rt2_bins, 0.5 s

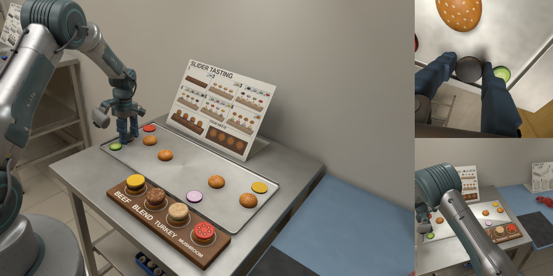R 626 -68 18, -10 3 -99, -93 36 10, 52. Base. Camera -321 -434 648, 85 4 -52, 8 -99 6

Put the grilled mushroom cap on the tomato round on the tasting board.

0 117 120 160 128 128 127 123 128 128 128
